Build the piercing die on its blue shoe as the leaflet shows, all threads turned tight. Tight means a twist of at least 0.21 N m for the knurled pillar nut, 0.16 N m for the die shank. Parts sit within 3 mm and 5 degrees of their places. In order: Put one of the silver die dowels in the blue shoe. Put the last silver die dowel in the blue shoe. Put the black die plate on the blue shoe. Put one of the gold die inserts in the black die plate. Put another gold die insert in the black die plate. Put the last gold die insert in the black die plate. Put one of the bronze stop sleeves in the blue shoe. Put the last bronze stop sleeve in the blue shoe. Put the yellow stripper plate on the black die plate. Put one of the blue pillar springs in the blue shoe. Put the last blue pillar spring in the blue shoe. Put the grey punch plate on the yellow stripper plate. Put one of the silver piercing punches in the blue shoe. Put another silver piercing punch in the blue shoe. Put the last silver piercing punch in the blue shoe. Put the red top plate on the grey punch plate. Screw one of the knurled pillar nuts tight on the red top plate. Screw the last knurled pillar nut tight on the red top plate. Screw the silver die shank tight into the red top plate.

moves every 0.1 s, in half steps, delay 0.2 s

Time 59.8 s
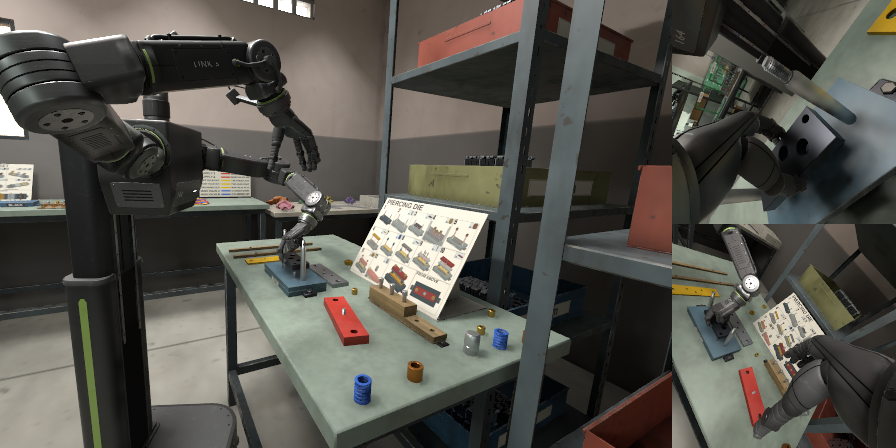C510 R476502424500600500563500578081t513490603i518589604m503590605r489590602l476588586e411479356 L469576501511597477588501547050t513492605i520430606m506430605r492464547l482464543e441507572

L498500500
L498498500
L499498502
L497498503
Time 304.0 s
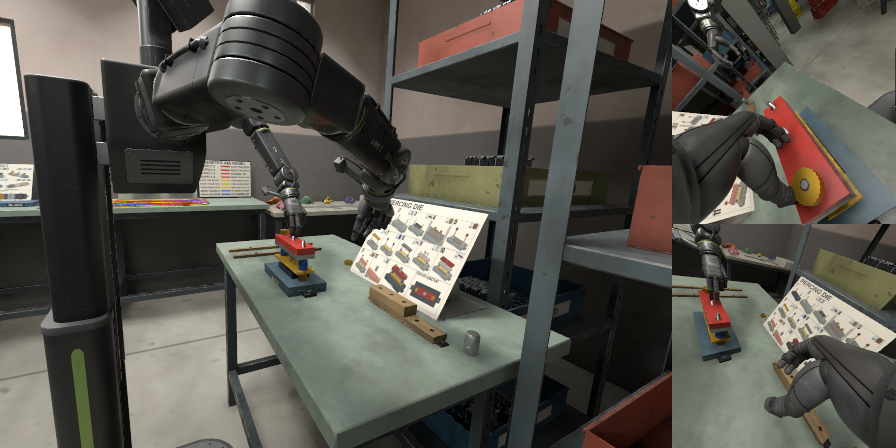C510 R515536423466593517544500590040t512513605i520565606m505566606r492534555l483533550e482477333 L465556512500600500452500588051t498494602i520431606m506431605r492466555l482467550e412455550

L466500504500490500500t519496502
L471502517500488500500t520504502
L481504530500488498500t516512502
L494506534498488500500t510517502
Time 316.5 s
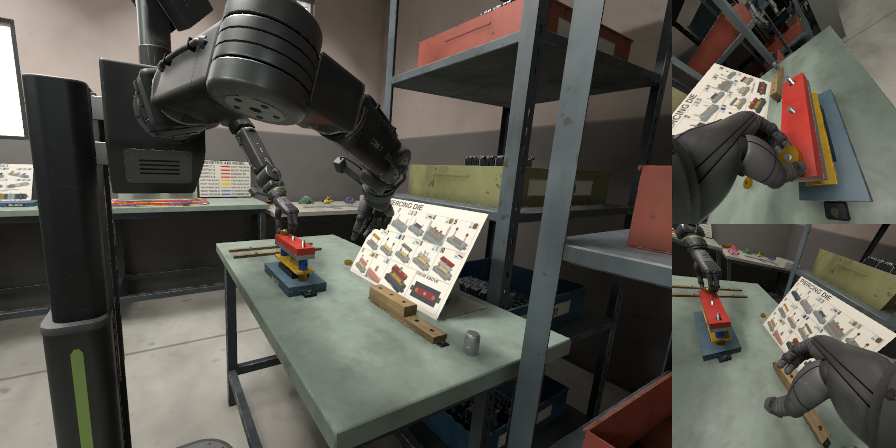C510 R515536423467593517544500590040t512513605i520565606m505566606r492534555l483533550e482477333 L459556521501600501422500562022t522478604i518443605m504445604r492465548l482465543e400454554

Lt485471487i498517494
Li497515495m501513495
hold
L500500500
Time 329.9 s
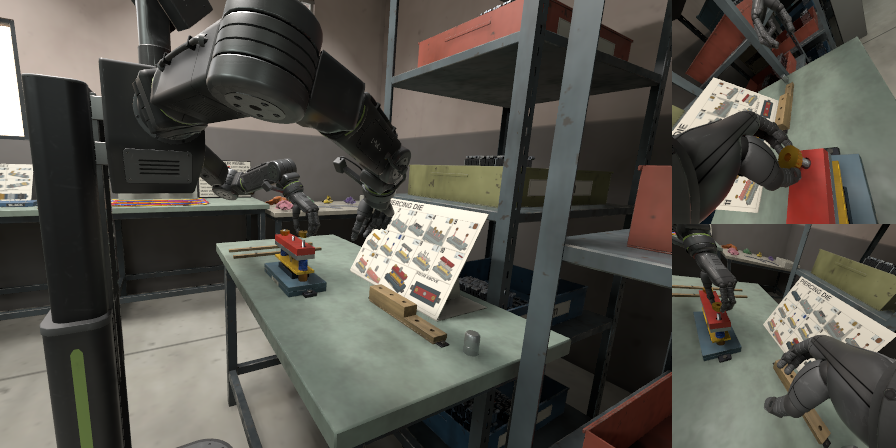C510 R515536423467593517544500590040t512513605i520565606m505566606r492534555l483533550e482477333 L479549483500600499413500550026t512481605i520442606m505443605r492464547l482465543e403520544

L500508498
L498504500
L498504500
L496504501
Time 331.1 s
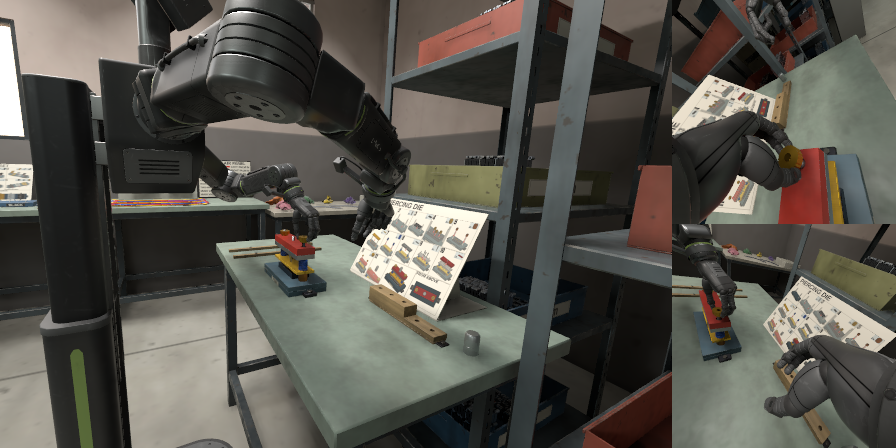C510 R515536423467593517544500590040t512513605i520565606m505566606r492534555l483533550e482477333 L479553482498600499413499550026t512481605i520442606m505443605r492464547l482465543e403522543

L498510500
L498510500
L498510500
L498498500
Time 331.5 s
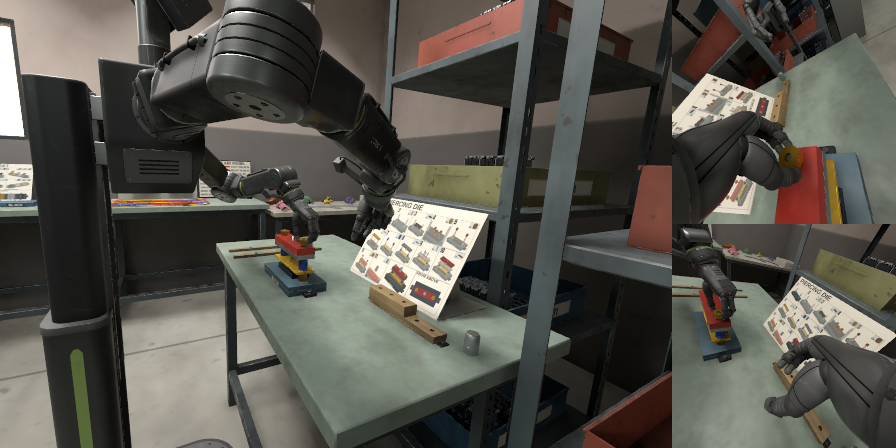C510 R514536423467593517544500590040t512513605i520565606m505566606r492534555l483533550e482477333 L479555482499600499413499550026t513481605i520442606m505444605r492464547l482465543e403522542

hold
hold
hold
Lt499489497
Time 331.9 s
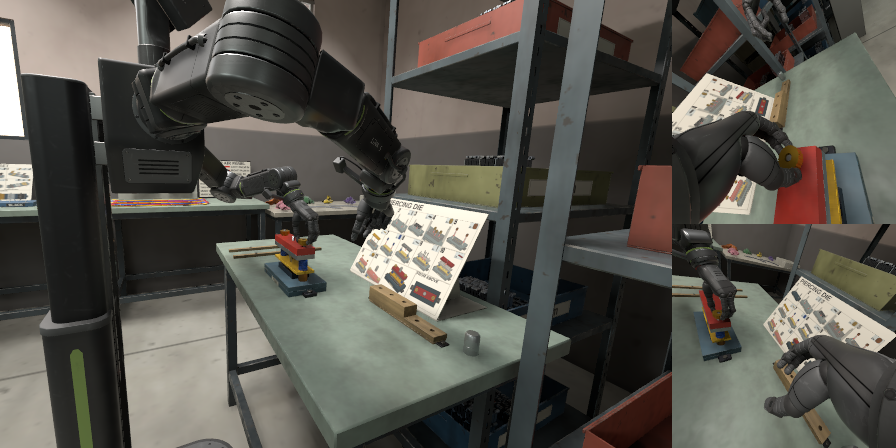C510 R515536423467593517544500590040t512513605i520565606m505566606r492534555l483533550e482477334 L479555482499600499413499550026t513481605i520442606m505444605r492464547l482465543e403522542

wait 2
L498500500500530500500
L498500500500574500500
L499500502500610500500
L499500502498630500500
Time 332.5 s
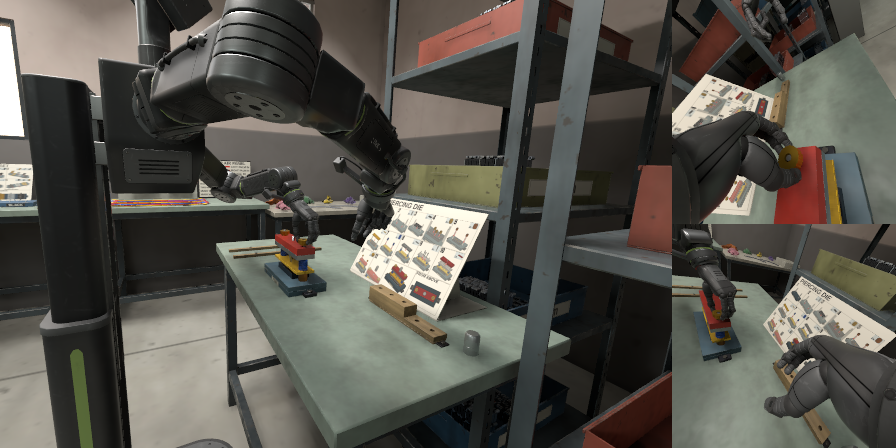C510 R514536423467593517544500590040t512513605i520565606m505566606r492534555l483533550e482477333 L479555482498600499418499558026t512481604i519442606m505444605r492464547l482465543e404520543

L498500500498636500500e582448492
L498500500498638500500t499490498i500507498e602426487
L498500500498638500500e614406478
L499500502498640500500e620396462
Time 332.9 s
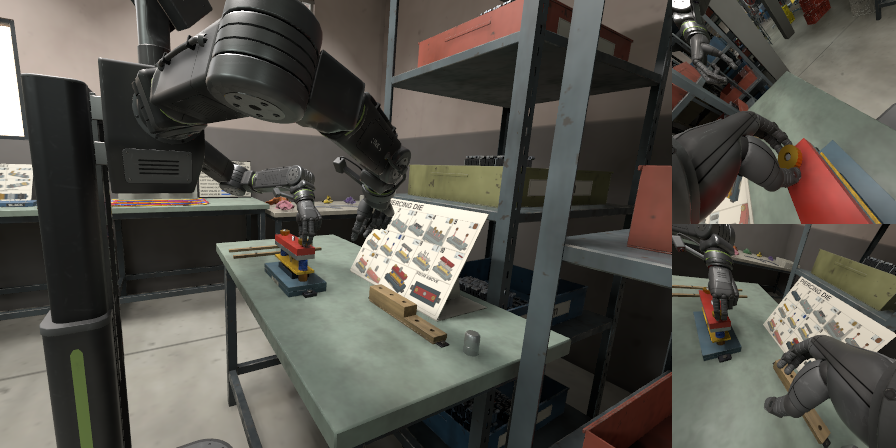C510 R515536423467593517544500590040t512513605i520565606m505566606r492534555l483533550e482477333 L479555482498600501479499598025t513480604i519442606m505443605r492464547l482465543e416512543

L498500500498640500500e628370441
L498500500500640500500e633342413
L500498506500610500500e604358414
L500498508502564500500
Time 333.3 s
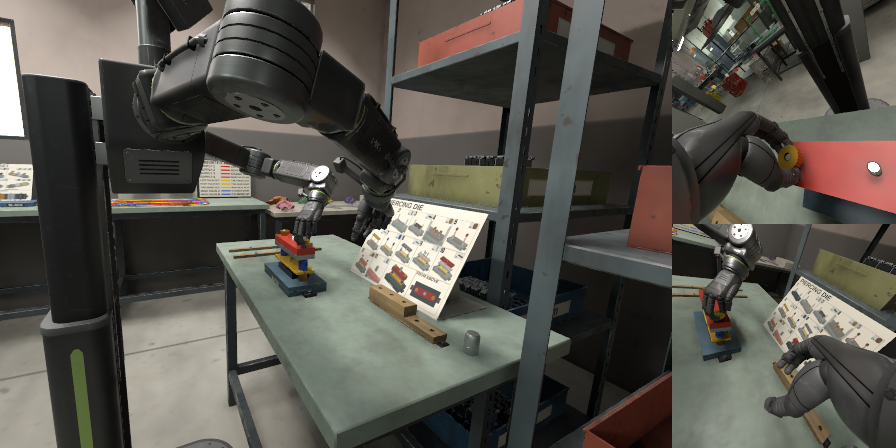C510 R515536423467593517544500590040t512513605i520565606m505566606r492534555l483533550e482477333 L479555482499600501558500582025t513481604i520443605m505444605r492464547l482465543e437491535

hold
hold
hold
hold
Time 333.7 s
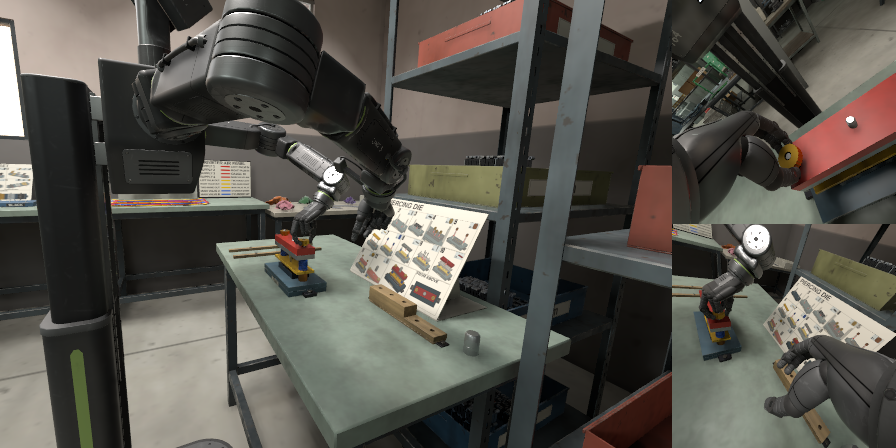C510 R515536423467593517544500590040t512513605i520565606m505566606r492534555l483533550e482477333 L479555482500600501584500555025t512480604i520441605m505443606r492464547l482465543e444480528

L485502483500494500500t500494499i499506499m500505498
L475504465500488500500t500498500i500502500m500502500
L471504458498484500500t501500500i500499500m500499500e499496502
L471502460498482500500t500496499i500495500m500495501e499494502
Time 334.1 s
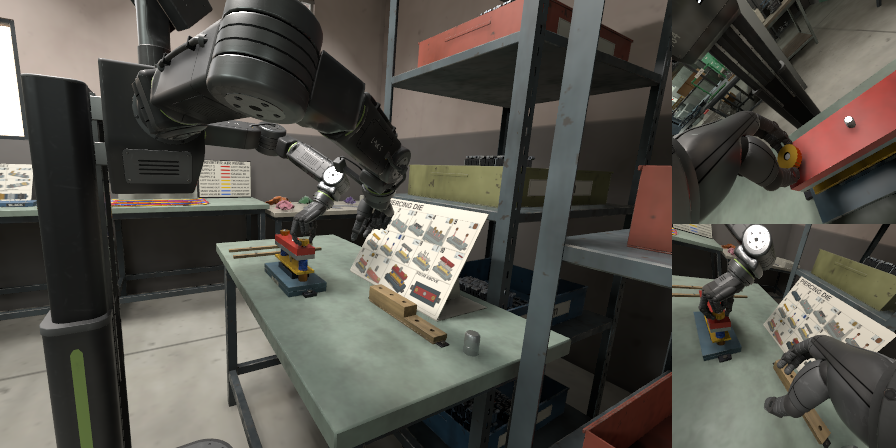C510 R515536423467593517544500590040t512513605i520565606m505566606r492534555l483533550e482477333 L478555481500600501583500556026t512483605i520444605m505444605r492464547l482465543e444480528

L472500470500482500500t502494499i500495500m500495500e494494508
L470500481500480500500t504493499i500496500m500496500
L471500493500480500500t506498500i500493500m500492500r500500501l500500501
L472500505498480500500t508503500i500492500m500491500r500501503l500501503
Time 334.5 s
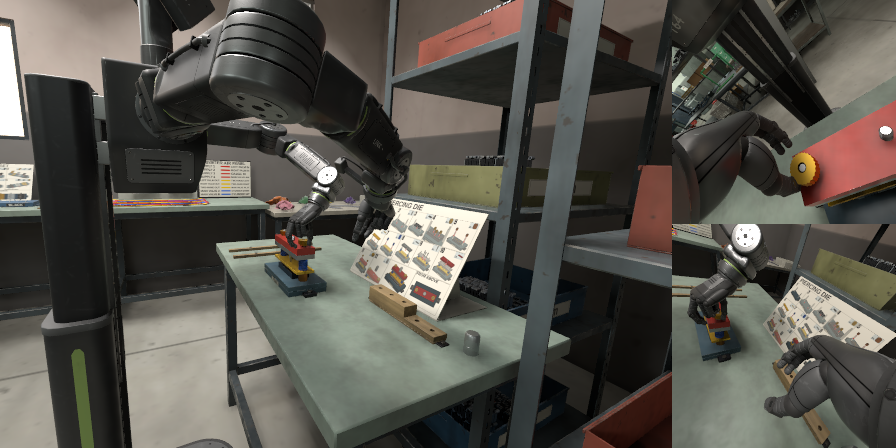C510 R515536423466593517545500590040t512513605i520565606m505566606r492534555l483533550e482476333 L475556475500600501577500564035t506488604i520440605m505440605r492464547l482465543e443479529

L477500514500480500500t509505501r500503504
L483502523500480500500t512507501r500501505l501501505
L492502527500480500500t513510502l500500503
L503504530500478500500t514514501r500500502
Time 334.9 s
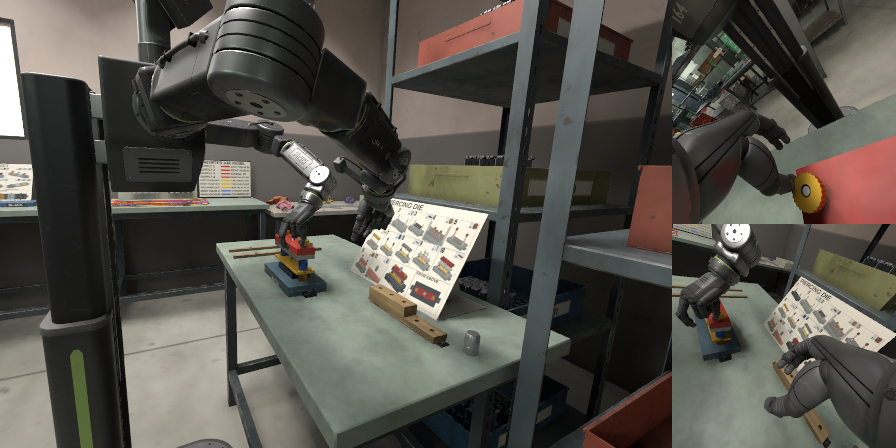C510 R515536423467593517544500590040t512513605i520565606m505566606r492534555l483533550e482476334 L471555474500600501569500572038t506482603i520432605m505431605r492466550l482466545e440478533

L516504529500478502500t511518501r500500502l500500501
L524504523500480502500t504520501l500500501
L529502509500480500500t500516500r500500502l501501502
L526500496500480500500t494504500e505500495
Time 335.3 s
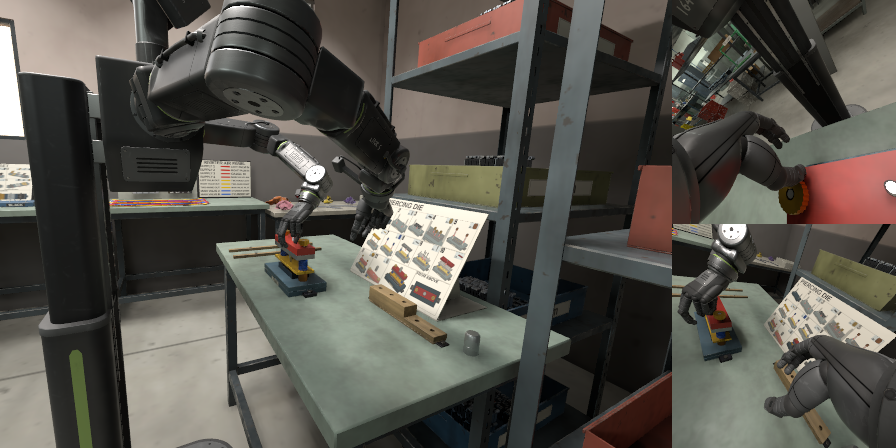C510 R514536423467593517544500590040t512513605i520565606m505566606r492534555l483533550e483476334 L472556478500600501560500580046t522489604i520431605m505431605r492466553l482466548e437479536

L519498487500480500500t492495500e508502492
L516498482500482500500t492492500e510502489
L511498479500482498500t494491500e508502492
L506498474500482498500t493489500e508500492
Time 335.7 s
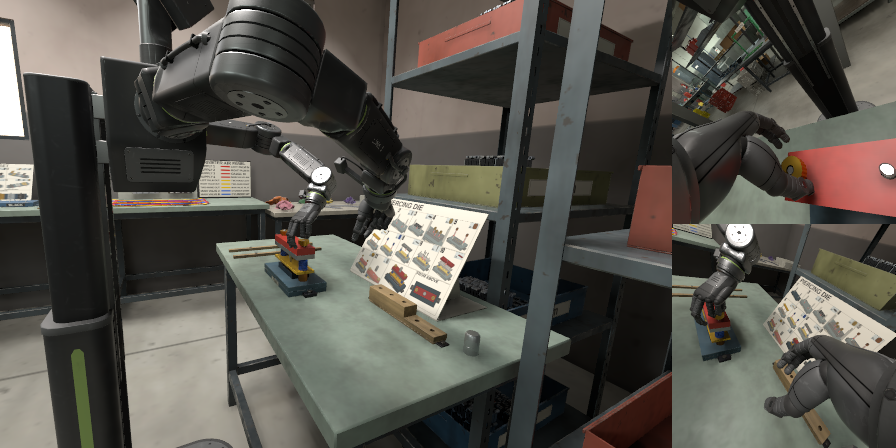C510 R515536423467593517544500590040t512513605i520565606m505566606r492534555l483533550e482477333 L477556478499600501550500586055t518499604i520431605m505431605r492466555l482467550e438479535

L497498472500482500500t494486500e501494498
L487498472500480500500t497484500
L478498479500480500500t501484500
L472500488498480500500t506486500
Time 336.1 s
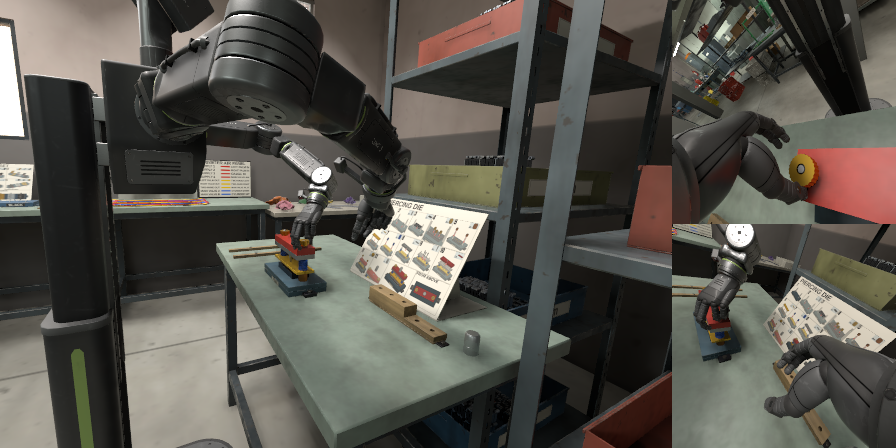C510 R515536423466593517544500590040t512513605i520565606m505566606r492534555l483533550e482476333 L479556474499600501541500591053t507497604i520431605m505431605r492466555l482467550e439478534

L474500502498480500500t508491500
L476500512498480500500t509496500
L483502521500480500500t509502501
L490502525500482500500t509507501
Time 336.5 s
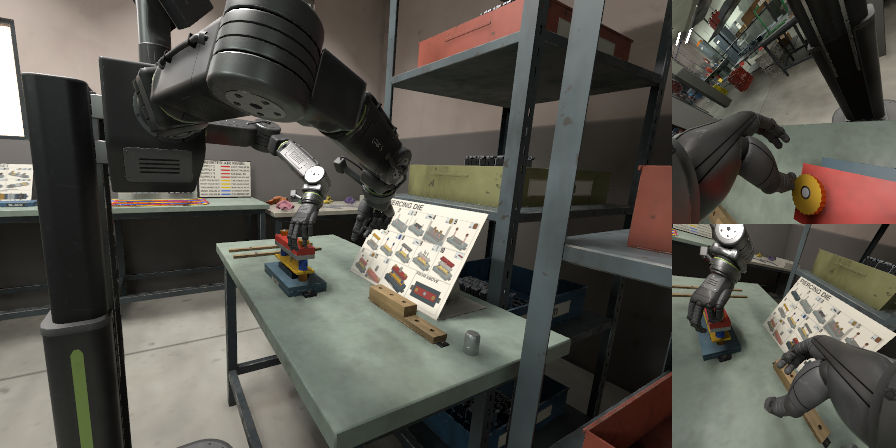C510 R515536423467593517544500590040t512513605i520565606m505566606r492534555l483533550e482476333 L476556472499600500530500595035t507479603i520431605m505431605r492466555l482467550e436477537

L501502529500482500500t507512502
L511502528500480500500t504516502
L520502524500480500500t500518502e493498506
L527502516500480500500t495520501e503500497
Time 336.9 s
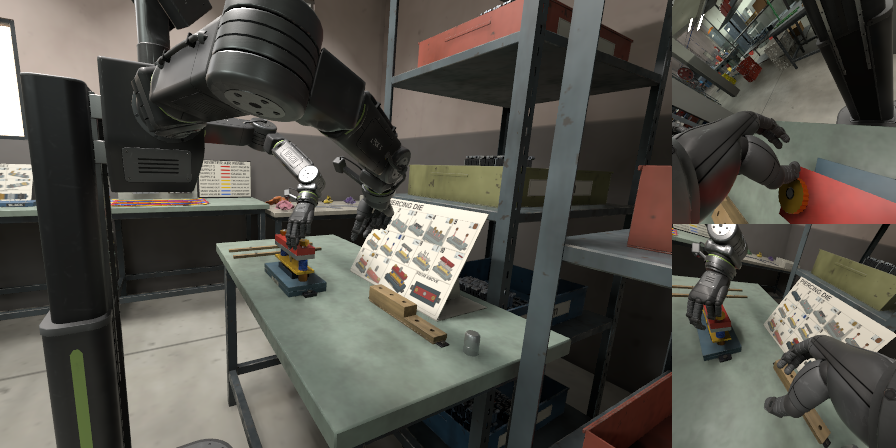C510 R514536423467593517544500590040t512513605i520565606m505566606r492534555l483533550e482476334 L474556475499600500519500598032t520475603i520431605m505431605r492466555l482467550e433476540

L531502507500482498500t494517500e507500494
L532500494500482498500t492512500e512498489
L525500484500482498500t492505500
L515498478500482500500t491499500
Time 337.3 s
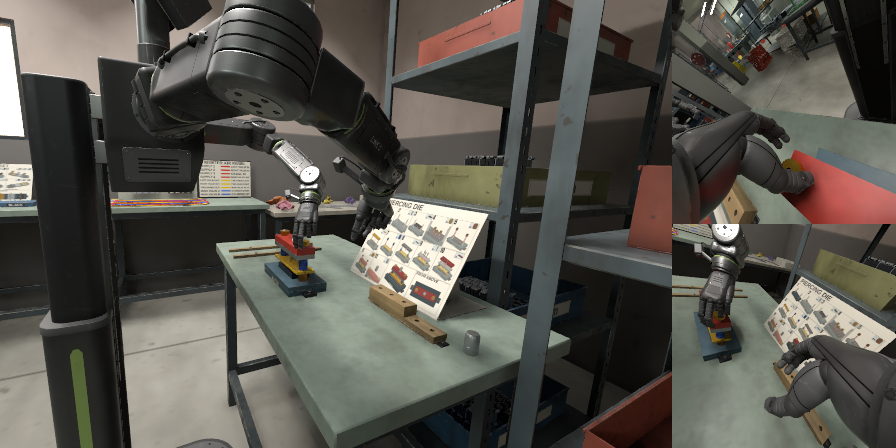C510 R515536423467593517544500590040t512513605i520565606m505566606r492534555l483533550e482476334 L479556478499600500508500600054t521498604i520431605m505431605r492466555l482467550e433476540

L506498476500482500500t490494500
L498498476500482500500t492490500
L488498476500480500500t497488500
L481498480500480500500t502487500
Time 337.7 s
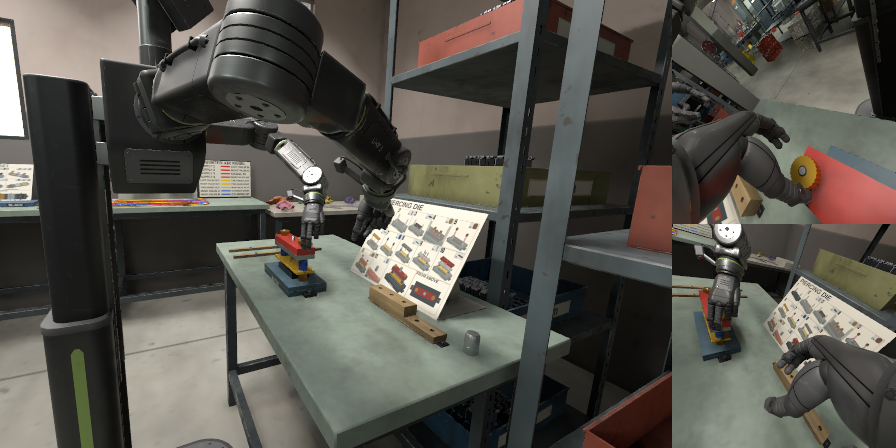C510 R515536423467593517544500590040t512513605i520565606m505566606r492534555l483533550e482477333 L482556475499600500497500600058t508502604i520431605m505431605r492466555l482467550e435474538

L477498489500480500500t507487501e490488509
L473498499500480500500t511489501e485494514
L471500509500480500500t513493501e482494517
L474502519500480500500t516500502e483490515
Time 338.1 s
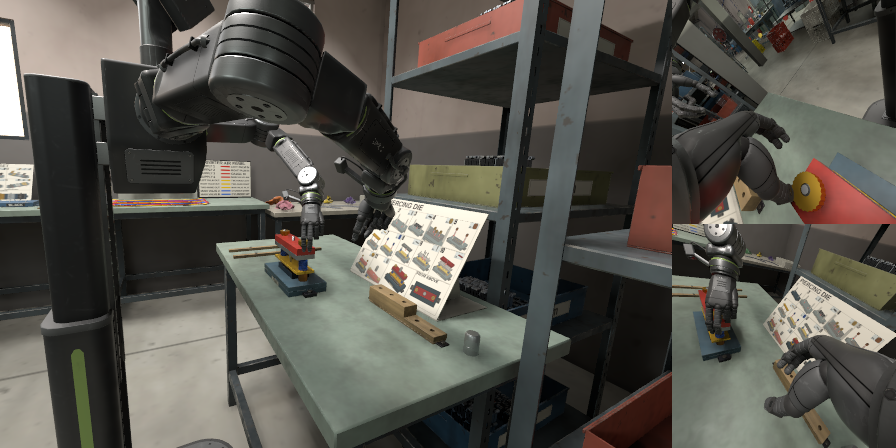C510 R515536423466593517544500590040t512513605i520565606m505566606r492534555l483533550e482477333 L481556472499600500486500599044t500488602i520431605m505431605r492466555l482467550e435472539

L484502529500480500500t513506502e484488512
L496504532498480500500t512513503e484490512
L508504533498480500500t506517502e491496506
L517504529500482500500t501520502e493496506
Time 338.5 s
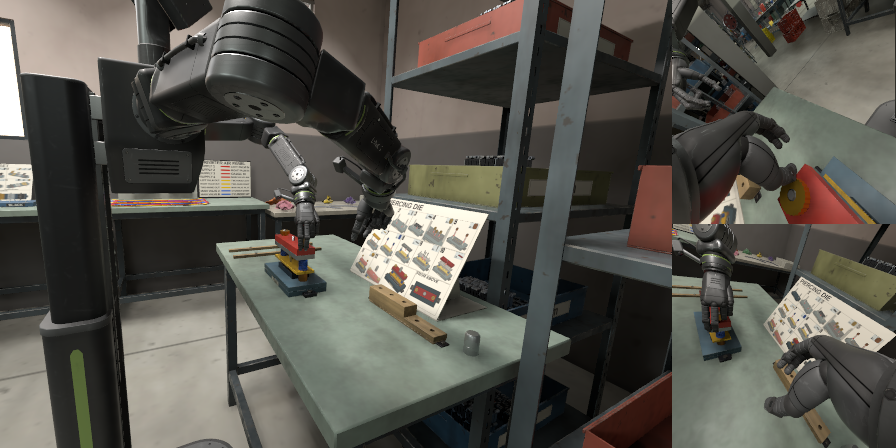C510 R514536423467593517544500590040t512513605i520565606m505566606r492534555l483533550e482477333 L478556474499600500474499597031t517474602i520431605m505431605r492466555l482467550e432469541

L516502521500488500500t495518501e497498503
Lt491514500e499504502
Lt490508500
Lt491502500
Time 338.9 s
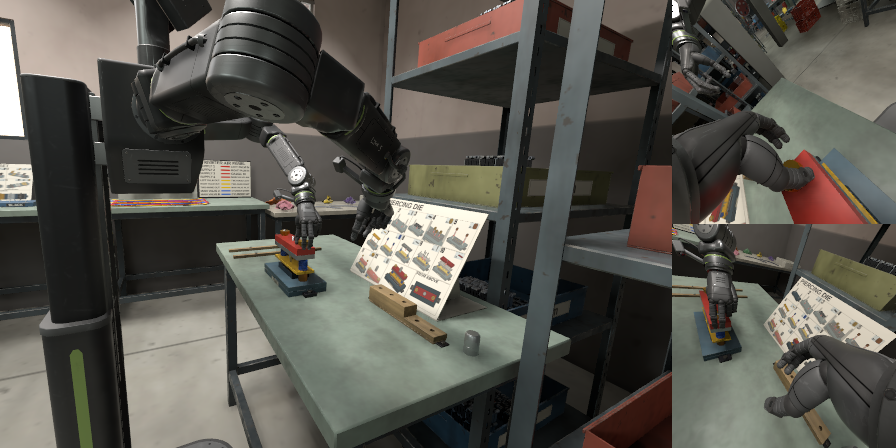C510 R514536423467593517544500590040t512513605i520565606m505566606r492534555l483533550e482477334 L480556478499600500465500594051t524494604i520431605m505431605r492466555l482467550e431468541

Lt492498500
Lt493495500
Lt494493500
Lt496492500
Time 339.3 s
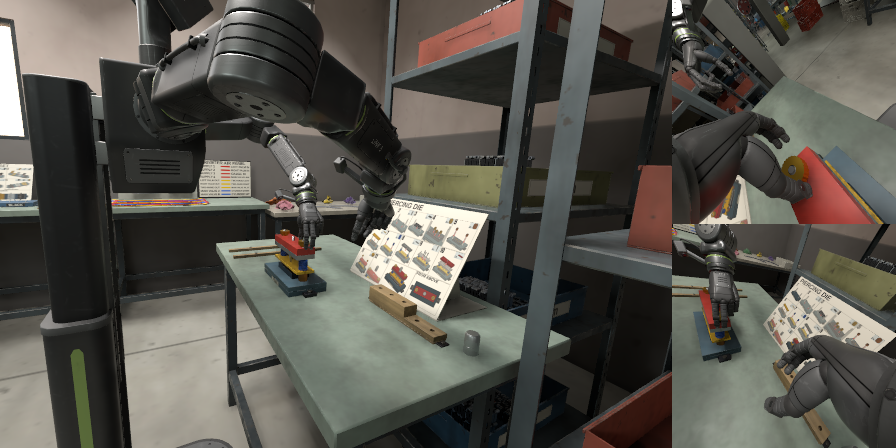C510 R515536423467593517544500590040t512513605i520565606m505566606r492534555l483533550e482477333 L480556478499600500465500594056t514500604i520431605m505431605r492466555l482467550e431468542

Lt498491500
L500500498t498490500
L508500498500500498500t499489500
L517500496t499488500
L522498488501500498500t500486500
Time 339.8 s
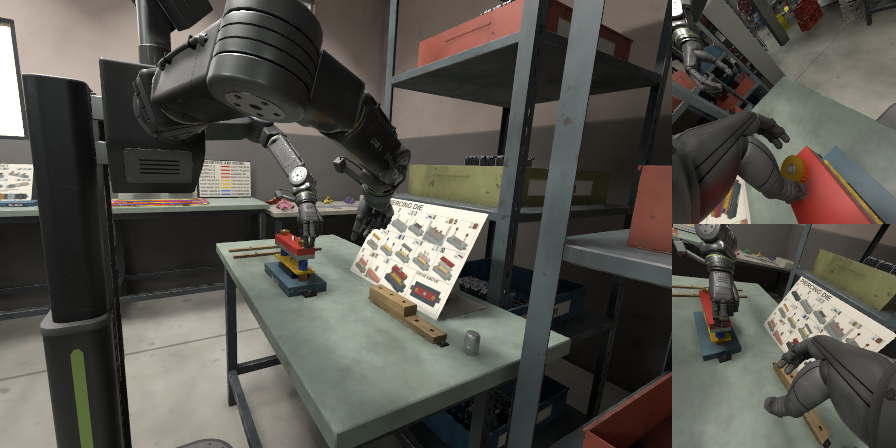C510 R514536423467593517544500590040t512513605i520565606m505566606r492534555l483533550e482477333 L480556478499600500465500594054t511497604i520431605m505431605r492466555l482467550e431469542

L520498481t500485500
L510498473t502484500
L500500469t505485500
L486498470t507488500
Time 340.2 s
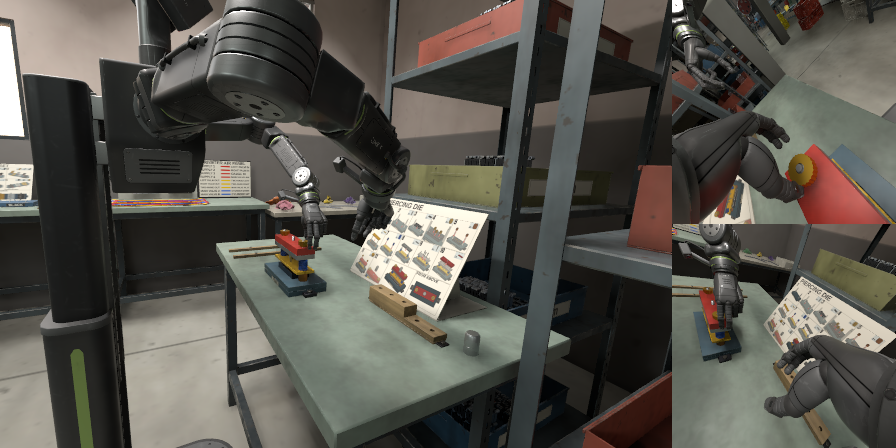C510 R515536423467593517544500590040t512513605i520565606m505566606r492534555l483533550e482477333 L484556477500600500465500594049t507493604i520431605m505431605r492466555l482467550e433469539

L478500477t509493500
L470500489t509498500
L468500498t508503501
L471500509t506507501
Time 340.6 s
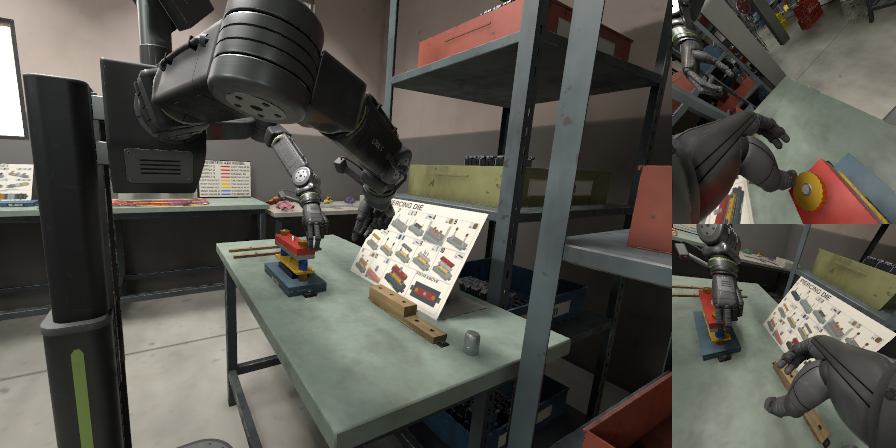C510 R515536423467593517544500590040t512513605i520565606m505566606r492534555l483533550e482477333 L483556472500600501465500594035t510478603i520431605m505431605r492466555l482467550e435467537

L475502516t504511501
L484502525t502513501
L491502529t499516501
L503502530t495517501e485518516
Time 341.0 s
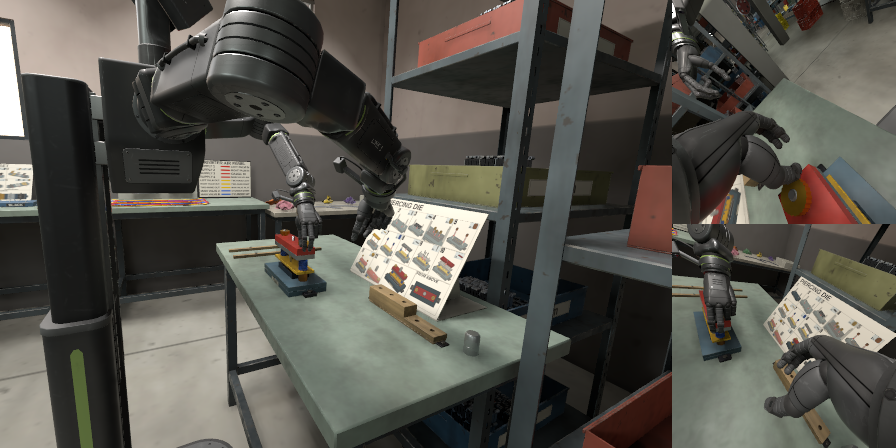C510 R515536423467593517544500590040t512513605i520565606m505566606r492534555l483533550e482477333 L479556473500600501465500594034t519478603i520431605m505431605r492466555l482467550e433466539

L515502527t494516501e489518513
L523500517t493513500e500516502
L526500506t489507499
L525500492t490501500
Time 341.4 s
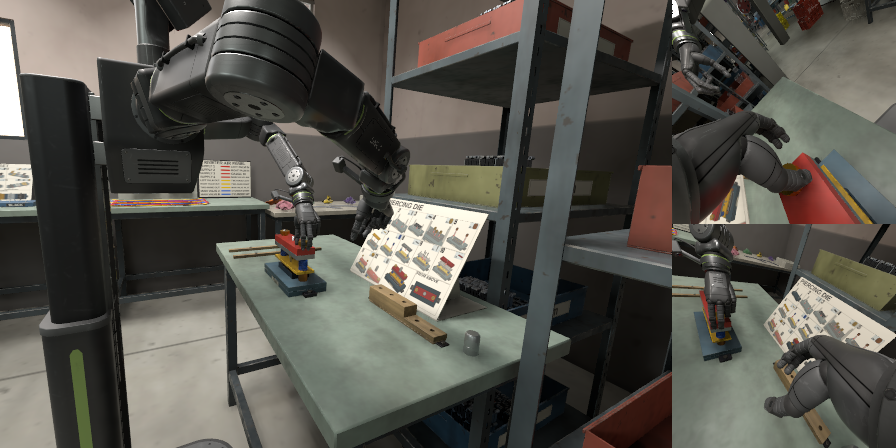C510 R514536423467593517544500590040t512513605i520565606m505566606r492534555l483533550e482477334 L480557478500600500465500594051t522495605i520431605m505431605r492466555l482467550e431468541

L518498483t490496500
L510498475500500498500t493492500
L501498473t496489500
L491498473t501487500
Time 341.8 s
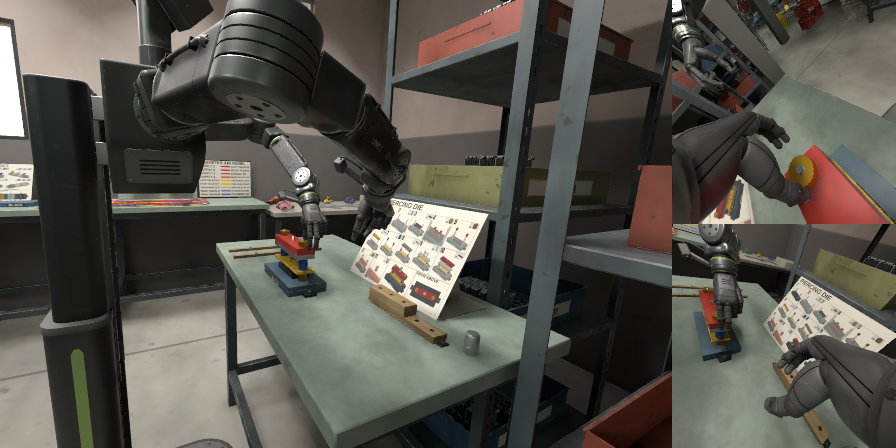C510 R515536423467593517544500590040t512513605i520565606m505566606r492534555l483533550e482477333 L484557477500600500465500594059t510502604i520431605m505431605r492466555l482467550e433469539

L480498478t505488501
L471498484t509488501
L465500492t512491501
L464500505t514496501
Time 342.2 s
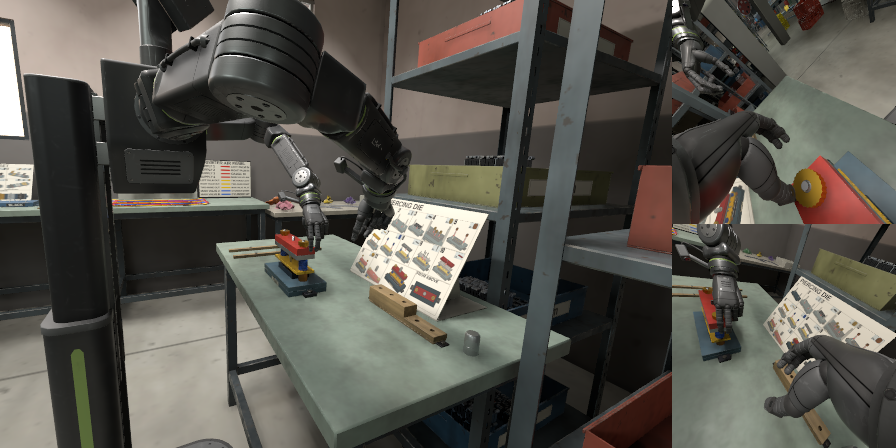C510 R515536423466593517544500590040t512513605i520565606m505566606r492534555l483533550e482477333 L484557473501600500465500594047t500491603i520431605m505431605r492466555l482467550e435467537

L469502516t514502502
L480504528t513509502
L489500530t509514502
L496486524t504517502
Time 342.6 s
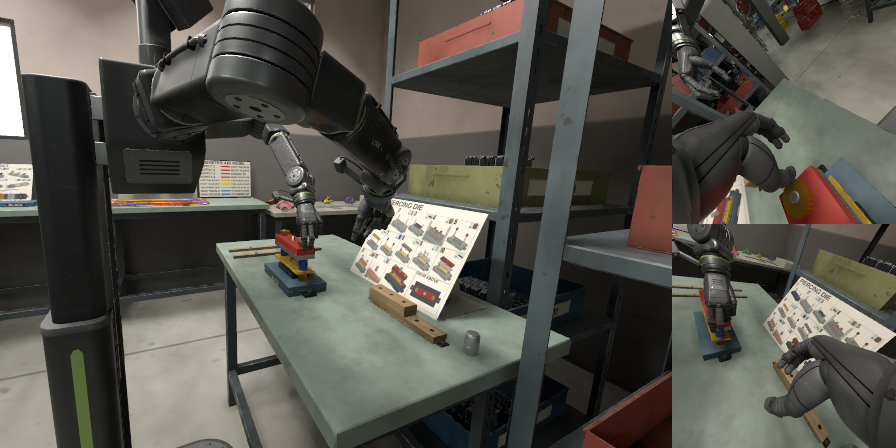C510 R514536422467593517544500590040t512513605i520565606m505566606r492534555l483533550e482477333 L479556473501600500465500594032t513476602i520431605m505431605r492466555l482467550e433466539

L499476521t499518502e486490510
L500478533t495515501
L498492542t493511500
L498514533t493502500
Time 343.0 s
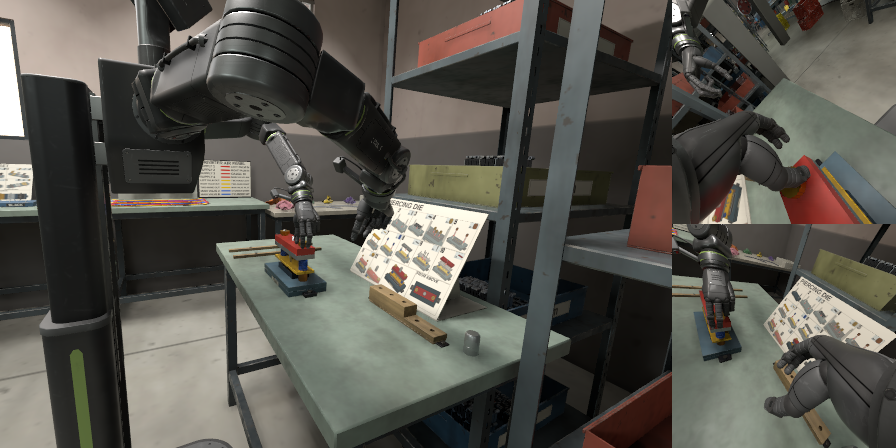C510 R515536423467593517544500590040t512513605i520565606m505566606r492534555l483533550e482477334 L479554477501600500465500594047t522490605i520431605m505431605r492466555l482467550e430465542

L496526517t495495500
L497522505t496493500
hold
hold
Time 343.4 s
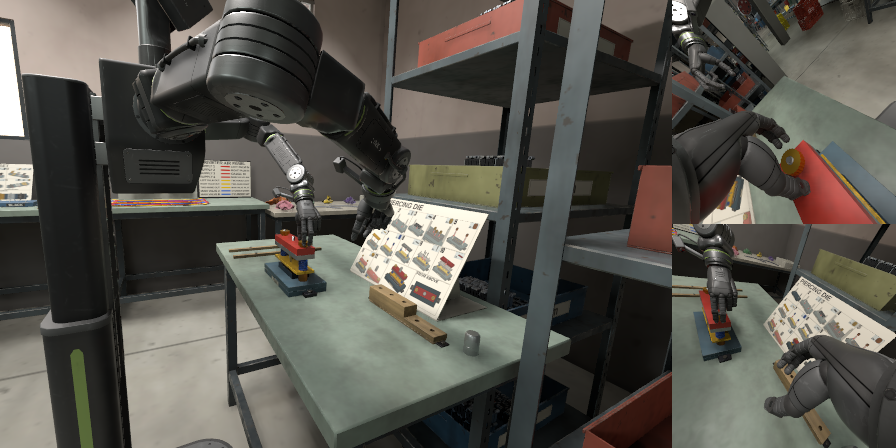C510 R514536423467593517544500590040t512513605i520565606m505566606r492534555l483533550e482477333 L479556482500600500465500594050t514494605i520431605m505431605r492466555l482467550e428469544

hold
hold
Lt500497500i500504500m500504500
Lt500496500i500505500m500505500
Lt500496500i500505500m500505500
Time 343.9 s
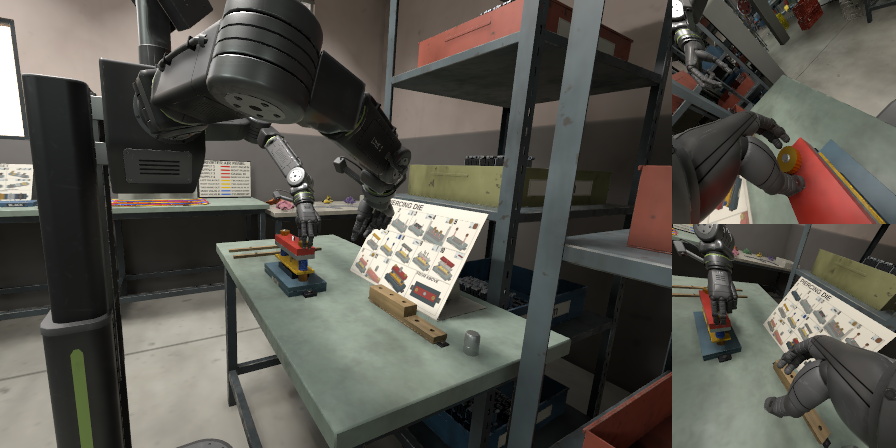C510 R515536423467593517544500590040t512513605i520565606m505566606r492534555l483533550e482477333 L479557482500600500465500594047t512490605i520431605m505431605r492466555l482467550e428469544

Lt500496500i500505500m500505500
Lt500496500i500504500m500505500
Lt500496500i500505500m500505500
Lt500496500i500504500m501505500
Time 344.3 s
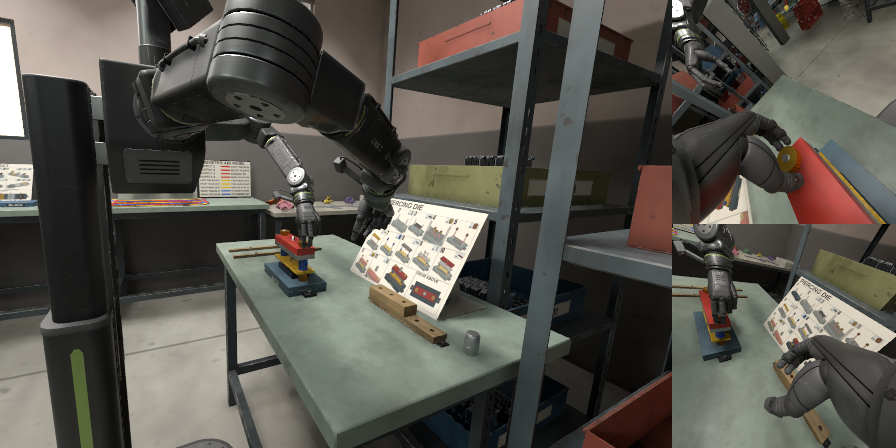C510 R515536423467593517544500590040t512513605i520565606m505566606r492534555l483533550e482477333 L479557482500600500465500594036t513486605i520438605m505437605r492466555l482467550e428469544

Lt500495500i500504500m501505500
Lt500500499i500504500m500505500
Li500504500m500503500
Lt501491498i499503499m500504498
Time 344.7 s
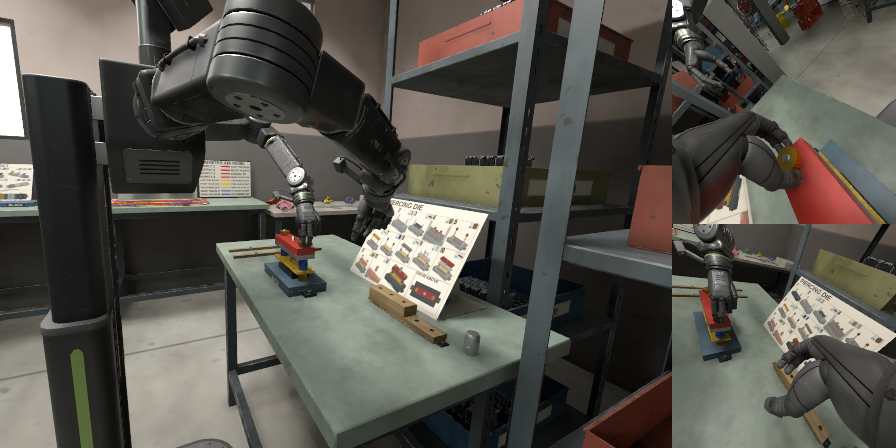C510 R515536423467593517544500590040t512513605i520565606m505566606r492534555l483533550e482477333 L479557482500600500465500594028t512483605i520442605m506443606r492466555l482467550e428469544

Lt502478495i499507498m500508496r500499498l500500498
Lt503468489i498512496m499513494r500500497
Lt503467488i498513496m499514494
L498498499500506500500i498514495m499515494r500500498l501500498
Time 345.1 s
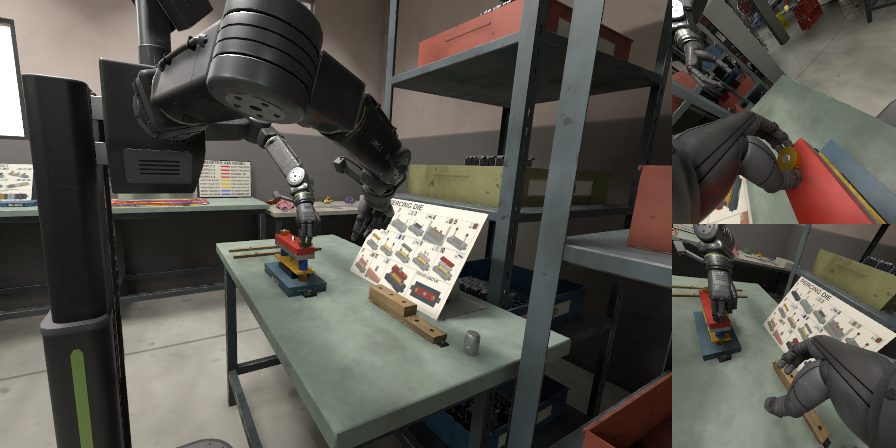C510 R515536423467593517544500590040t512513605i520565606m505566606r492534555l483533550e482477333 L479557482500600500465500594025t512482604i520444605m506444605r492466554l482467549e428469544

L498498499500530500500r500500498
L498498499500556500500r500500498l501500498e504552501
L498500500500572500500r500500498l500500498
L498500500500578500500t502470489m500513494r500500498
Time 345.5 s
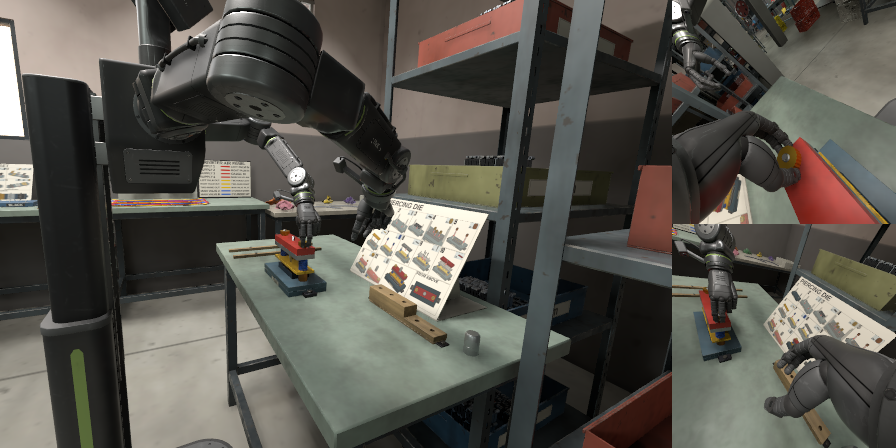C510 R515536423467593517544500590040t512513605i520565606m505566606r492534555l483533550e482477333 L479557482500600500473500596024t513481604i520444605m505445605r492466551l483467547e427473545

L498498500500580500500t501471489i498513496r499500498l500500498e531536474
L496498501500582500500t500470488i498515495m500514494r499499498
L496498501498580500500t498475491i498513496m500511495l500499498
L496500501498580500500t497476493i498512497m500510496e548518453
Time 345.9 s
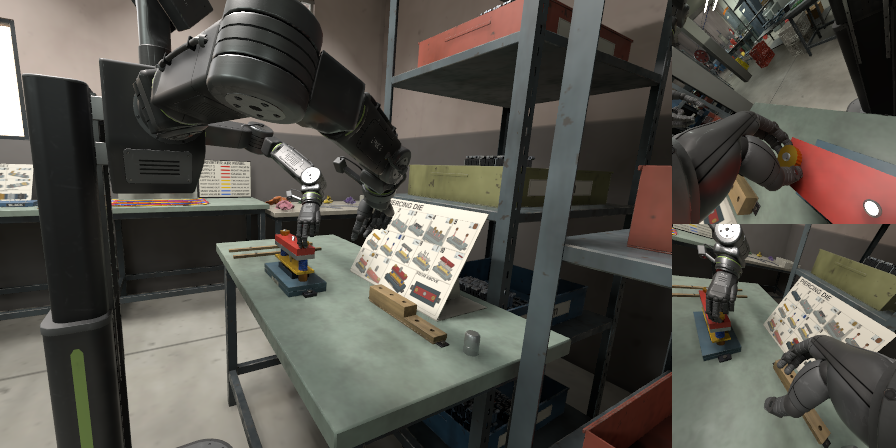C510 R515536423467593517544500590040t512513605i520565606m505566606r492534555l483533550e482476333 L479557482500600500519500598024t516480604i520443605m505445605r492466549l482467545e432480541

L496500501500580500500t497474491i498514496m500512495r500499499
L496498501500580500500t496471489i498516495m500513494r500499499l500499499e553490441
L496498501500580500500
L496500501500576500500t493471488r500499499e545484441
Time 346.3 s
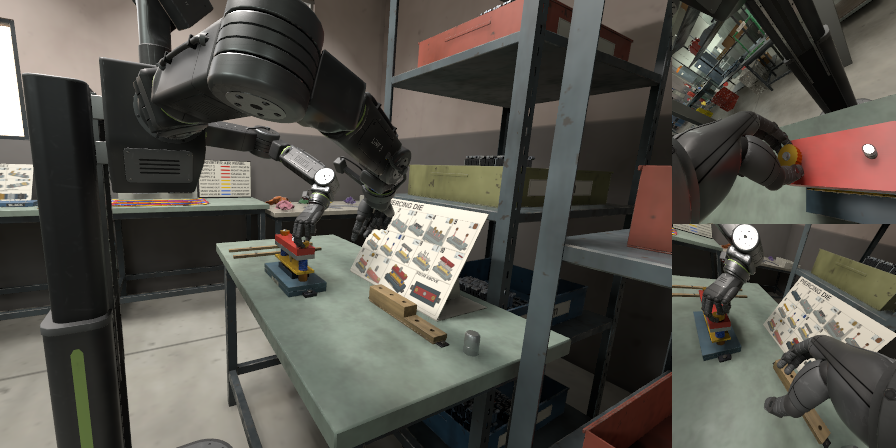C510 R515536423467593517544500590040t512513605i520565606m505566606r492534555l483533550e482477333 L479557482500600499562500579023t518479604i520442605m504445605r491465548l482466543e440482533

L496500501502560500500l500499500e535478450
L497498503500480500500t490471489e489504513
hold
Lt488471488m501511495
